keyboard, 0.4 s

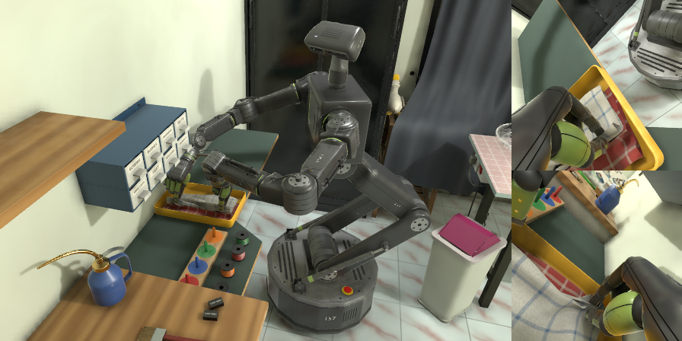R -282 812 1103, -22 93 -30, -26 -35 -90, 0, tips 14 39 124, 16 54 125, 7 44 65, -10 42 58, -22 42 52. L -117 812 1059, -18 98 -13, -27 -17 -95, 0, tips 14 -38 124, 17 -52 125, 6 -44 65, -10 -42 58, -22 -41 53. Base. Camera 1574, 0 53 85, 100 0 0

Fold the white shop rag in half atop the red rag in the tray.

R> f1 s2 thumb -1 -4 1 index -1 5 1 middle 0 0 3 ring 0 0 2 little 0 -2 2 L> a1 s2 thumb 0 4 1 index 0 -5 1 middle 0 0 2 ring 0 0 2
